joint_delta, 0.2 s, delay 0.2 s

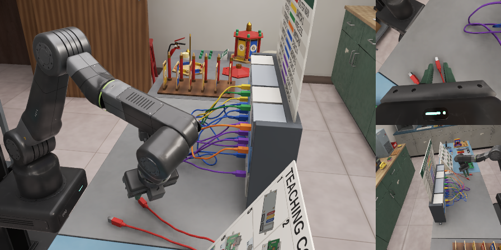R joints 27 44 55 16 111 -150, 503 -232 51, -32 46 -83, 82 57 0, 25. Torso joints 253. Base. Camera 699 -855 591, -13 87 -48, 99 14 0

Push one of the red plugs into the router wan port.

R485508529469474438500 B500500500
